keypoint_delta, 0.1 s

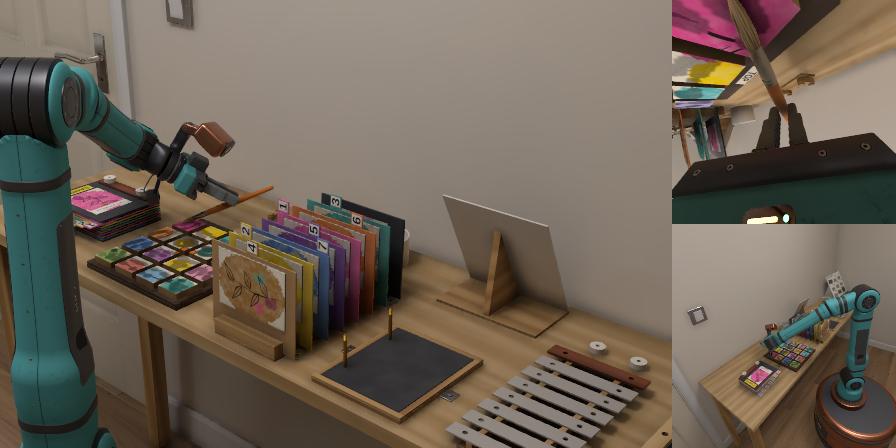R -211 740 1816, 83 54 14, -16 0 99, 12. Camera 817, 0 40 92, 100 0 0

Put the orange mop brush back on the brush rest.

R496502502498500512502500488
